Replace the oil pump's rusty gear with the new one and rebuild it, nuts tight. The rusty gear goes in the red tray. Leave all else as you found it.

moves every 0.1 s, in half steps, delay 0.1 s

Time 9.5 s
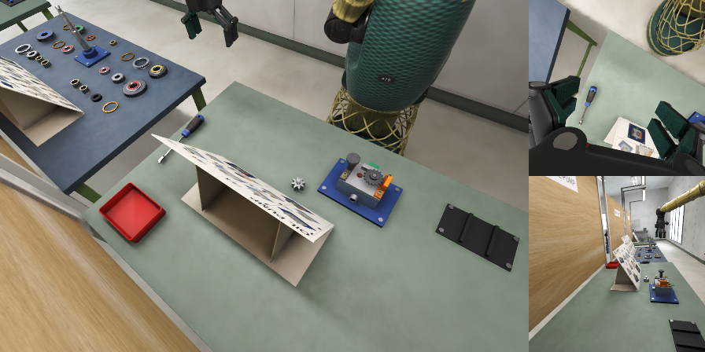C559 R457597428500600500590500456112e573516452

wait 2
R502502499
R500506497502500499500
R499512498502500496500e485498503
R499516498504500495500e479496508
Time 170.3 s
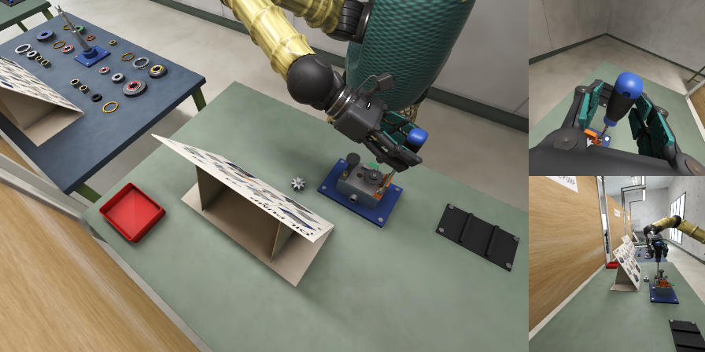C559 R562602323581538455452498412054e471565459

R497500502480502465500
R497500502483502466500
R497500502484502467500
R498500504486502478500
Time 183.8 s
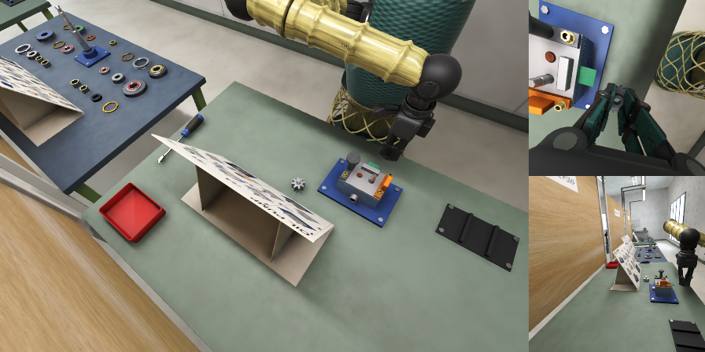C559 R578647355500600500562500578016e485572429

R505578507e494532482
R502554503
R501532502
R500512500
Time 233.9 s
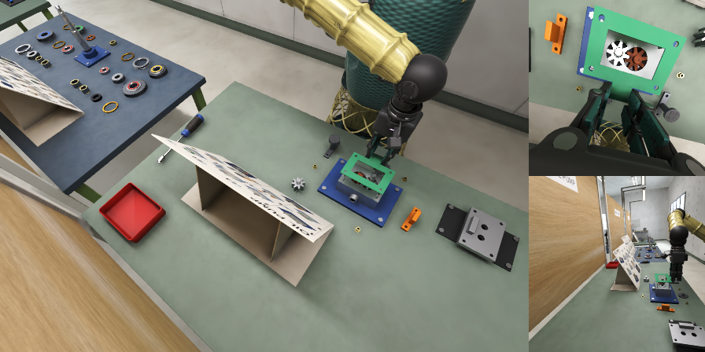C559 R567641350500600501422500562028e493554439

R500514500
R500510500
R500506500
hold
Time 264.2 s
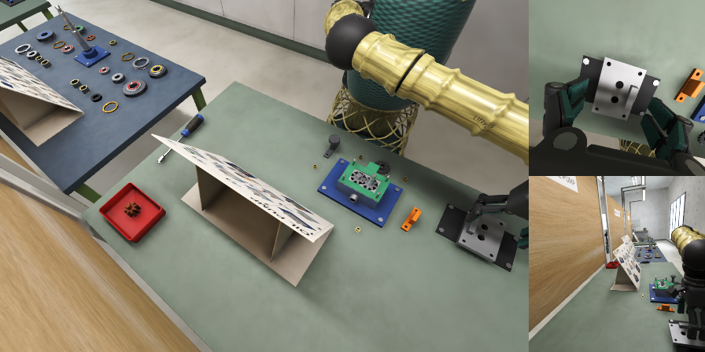C559 R624648300500600500421500561094e545586390

R500518500
R498532501
R498538501
R500536500499502498500
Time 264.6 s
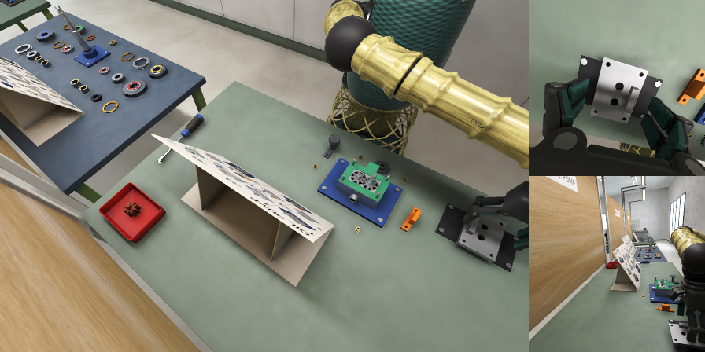C559 R624652300500600500421500562094e544587389

R500532500e491520494
R500530500
R500520500
hold
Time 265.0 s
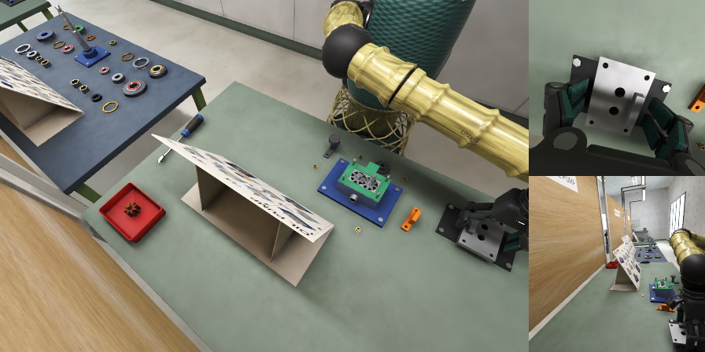C559 R624660300501600500422501562094e543591388

hold
R500498500500500500460
R500500500500500500460
R500500500500500500460
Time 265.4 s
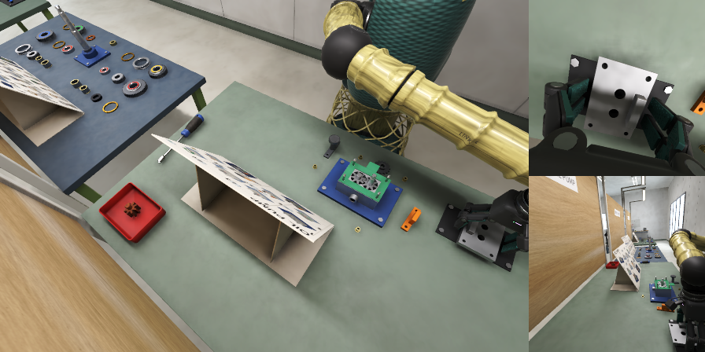C559 R624661300501600500422501562094e543591388

R500498500500500500460
R500500500500500500490
R500500500500500500490
R500500500500500500490
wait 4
R497476502
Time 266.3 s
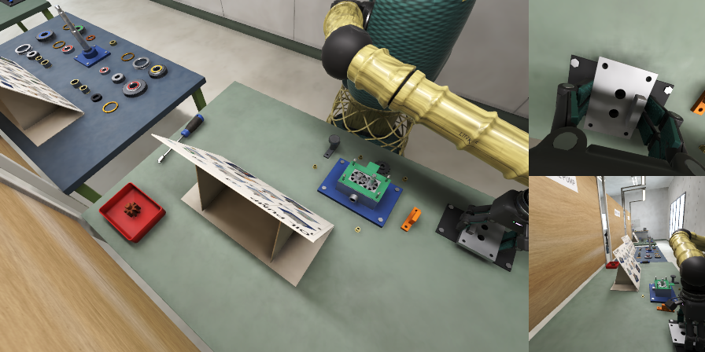C559 R624661300500600500422501562079e543591388

R494450505500504500500
R479426512498514501500e484462519
R464416521500526500500
R443422531500538500500
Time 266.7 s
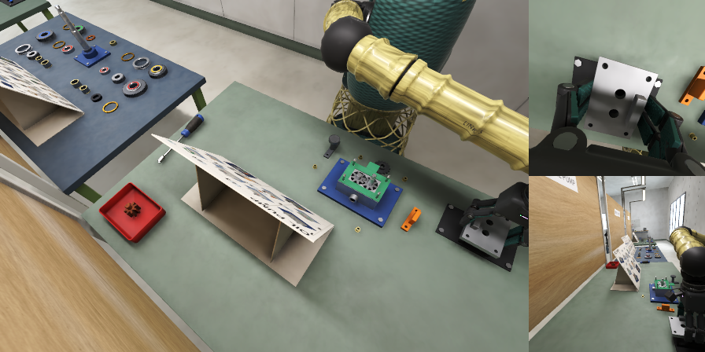C559 R622652301500600499425501566079e541586391

R429436539500546500500e441448545
R420454546502552499500e432454549
R412468546503558500500e427460553
R411478547503560500500
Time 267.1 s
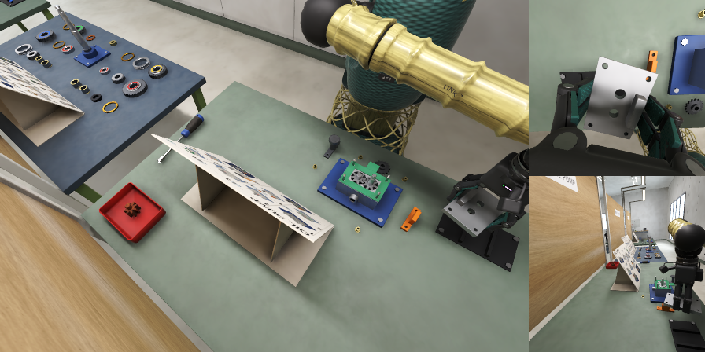C559 R607638308500600499450501587079e529575400

R410486550502560499500
R410490550502560499500e432466564
R410492550503562500500e437470563
R410492550501562502500e441470565
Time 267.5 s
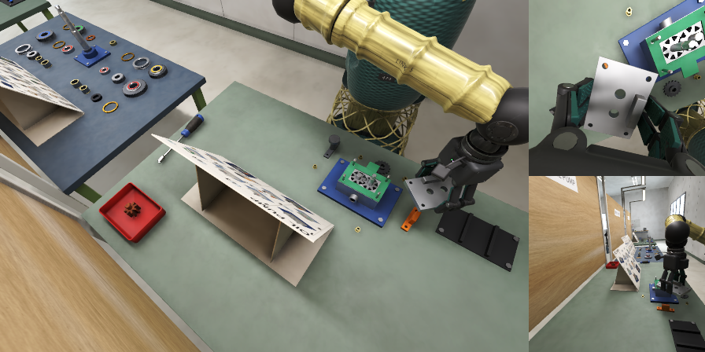C559 R588635319501600499493501600079e513566413

R410492550501560502500e443470568
R410496550502560499500e449472569
R412500546502560499500e452476567
R429506539501548502500e461486553
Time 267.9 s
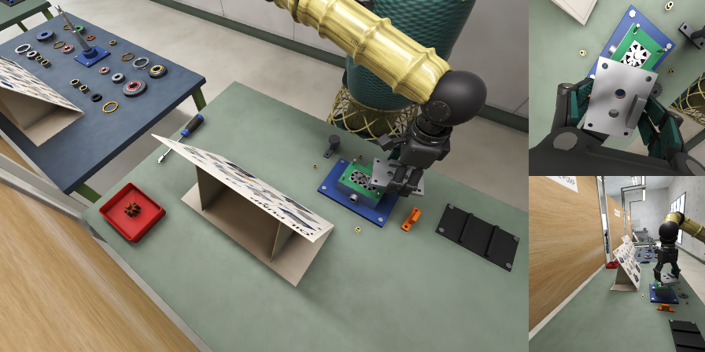C559 R568634329500600499539501592079e500560428

R451510528501532502500e474492536
R475508513501516502500
hold
R501498502500502500500
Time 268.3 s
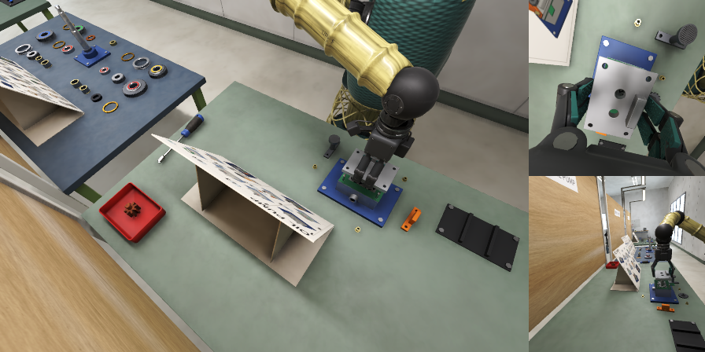C559 R557636335500600499561501579079e494558436

hold
R500498500
R502500499
R503510500500498500500
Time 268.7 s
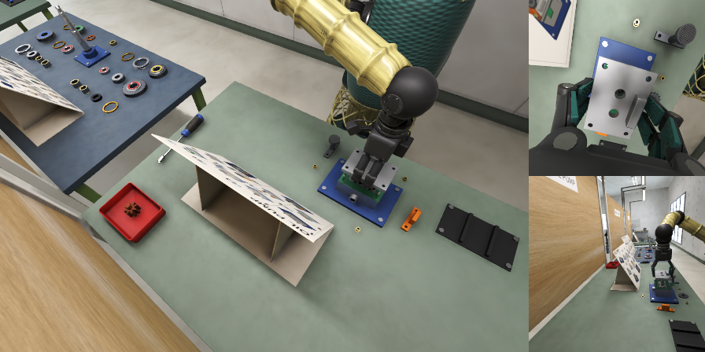C559 R557636336500600499562501578079e494558437

R503520500
R501522502
R501518502502498499500
R501514502
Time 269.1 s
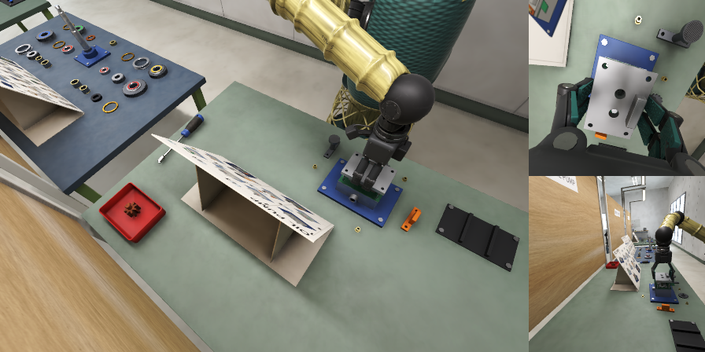C559 R557640336500600499561501579079e494559436

R502510499
hold
hold
hold
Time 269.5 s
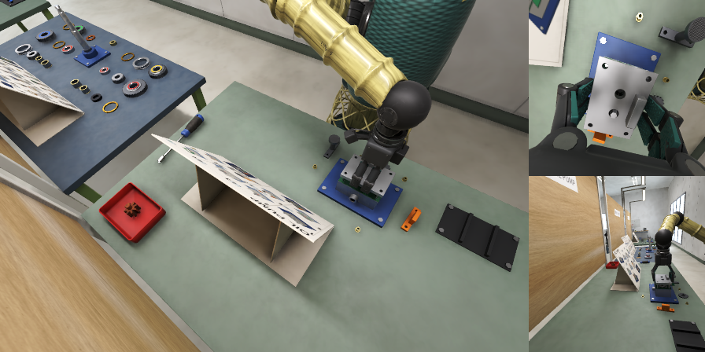C559 R557643336500600500561500579079e494560435

R501508502
R501518502
R500522500e494512495
R500520500500500500500e494512495
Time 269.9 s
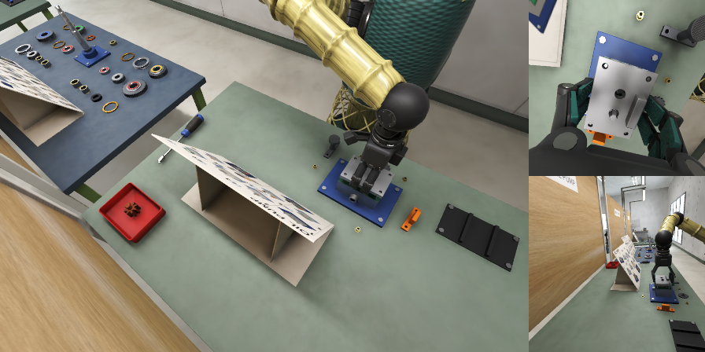C559 R557645336500600500561500579079e493560434

R500516500e495508496
R502510499
R502504499
hold
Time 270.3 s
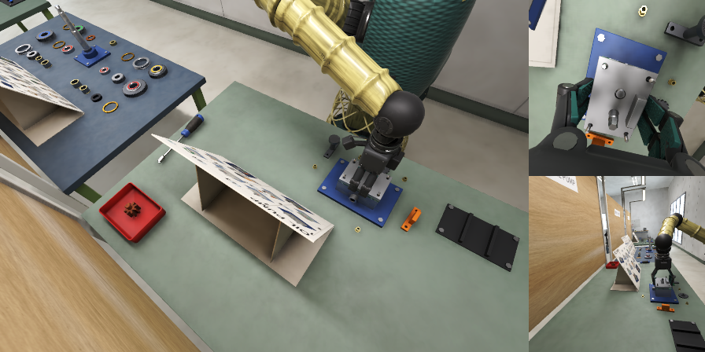C559 R557649336500600500561500579079e492562433

hold
R500502500500500500514
hold
hold
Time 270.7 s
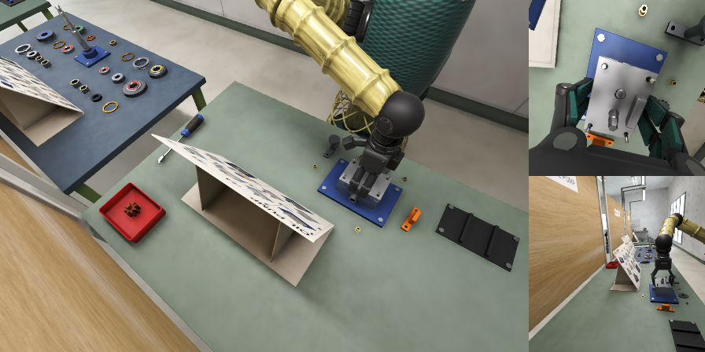C559 R557649336500600500561500579089e493562433

hold
R501498502
hold
hold
hold
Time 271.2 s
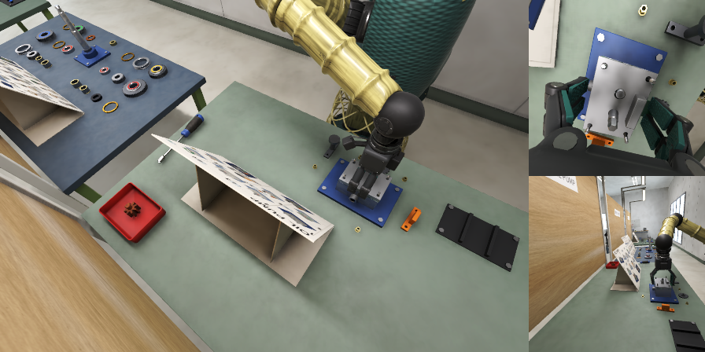C559 R557649336500600500561500579094e493562433

R502478499500498500500
R506452495500492500500
R521430485500472500500e514492495
R536426471500450500500e521502478
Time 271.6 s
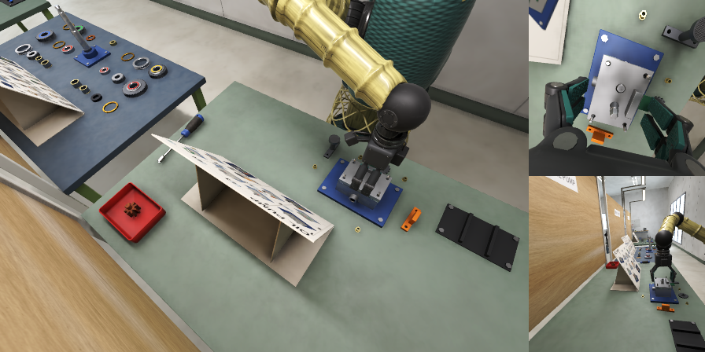C559 R558642335500600500557500582094e493561434

R550442457500430500500e531512458
R560462449501416502460e537524441
R565484446501410502460e541534434
R565500446500408500460e541540434
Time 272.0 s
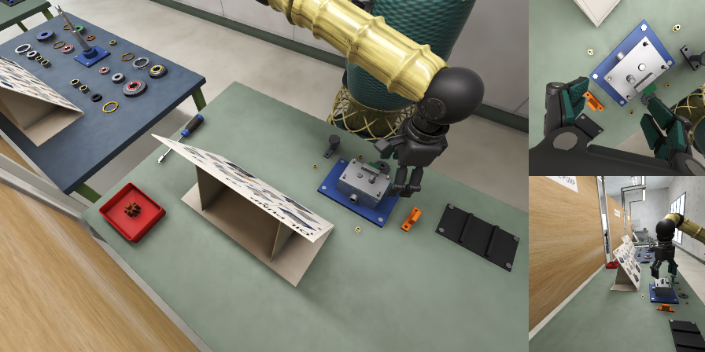C559 R569630326500600500505500600087e500563426

R566518448498408501460e541548434
R564534449498412501468e542552435
R553560457500426500500e533554444
R540578466499444498500e522554455
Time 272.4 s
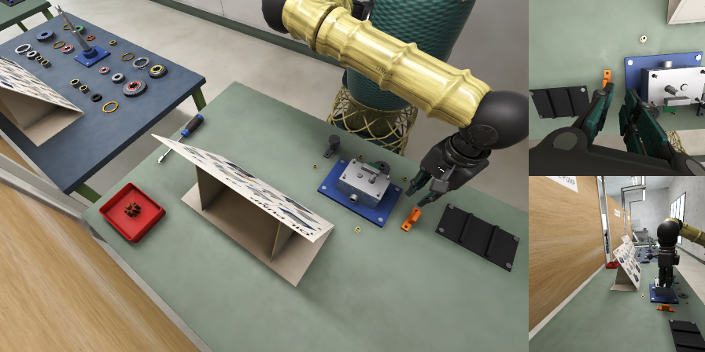C559 R583635315500600501443499582021e509573412

R524574482497468500500e506544471
R510558493498486501500
R504530499
R501512502
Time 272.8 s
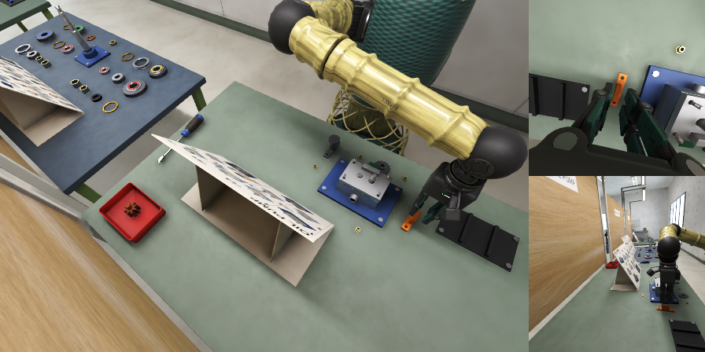C559 R587650311499600500426499568021e512582404

hold
hold
hold
hold
R500518500499502498500
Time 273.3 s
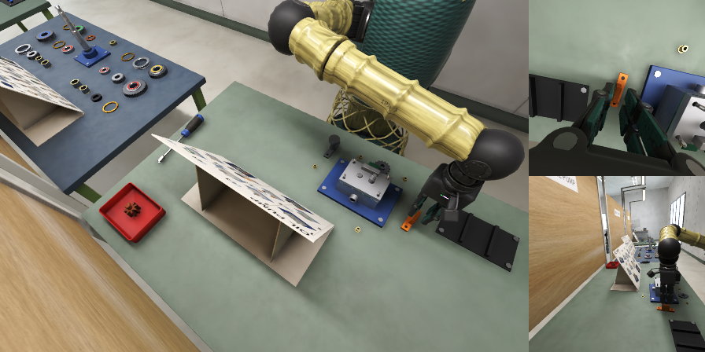C559 R587650311499600500427500568021e512582404

R500538500
R500546500
R501538502500502500500e494522495
R501522502
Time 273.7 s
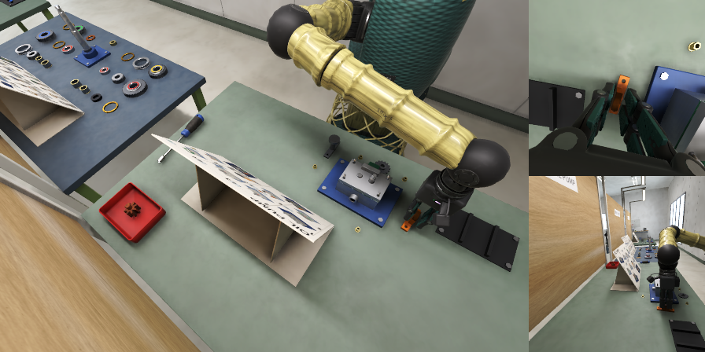C559 R587658311500600500427500569021e511585404

hold
hold
R501498502500500500479
hold
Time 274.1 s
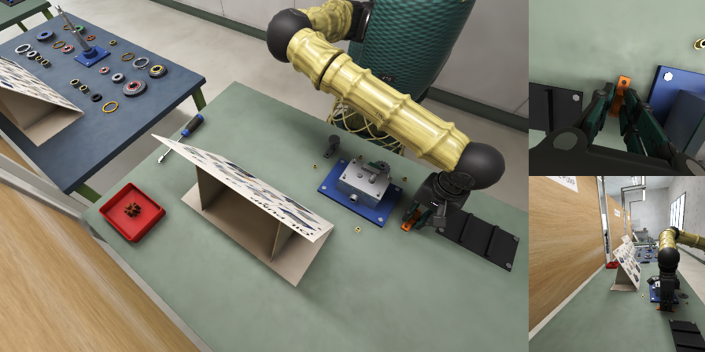C559 R587660312500600499428500569020e510587403

hold
hold
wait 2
R500478500
R497454502
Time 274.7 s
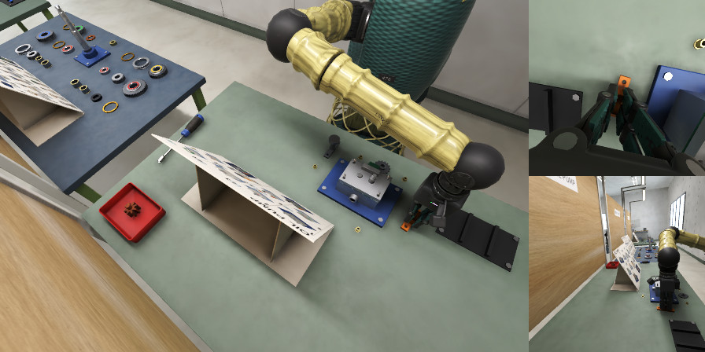C559 R587660312500600500428500569010e510587403

R490430510500498500500e493470517
R480420520500496500500e484468526
R462422530500494500500e471464538
R452430542500492500500e456468549
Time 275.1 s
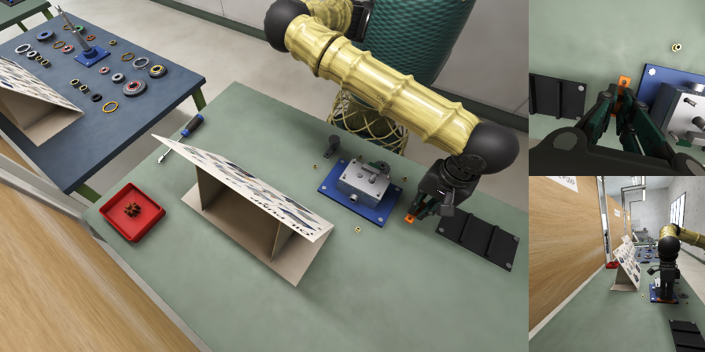C559 R585646313500600499427501568010e509581407

R440446551500492500500e447476553
R435466554503492500500e443486554
R447486546503492500500e452496542
R463500531e465502530
